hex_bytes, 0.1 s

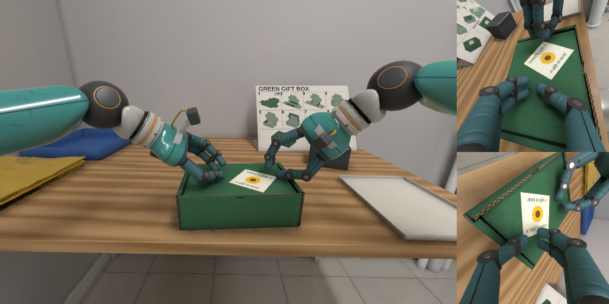R 104 164 397, -64 70 33, -62 -72 33, 13, tips 0 -15 145, 12 15 147, -12 15 147. L -24 168 399, 72 60 36, 13 39 -91, 10, tips 0 14 145, 12 -14 146, -12 -14 146. Base. Head 0 18. Camera 261, 0 31 95, 100 0 0

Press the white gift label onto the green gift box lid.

7FF808803800800800D8E800800800800800800800800800800800800800800800D1F800800800800800800800800800800800800800800
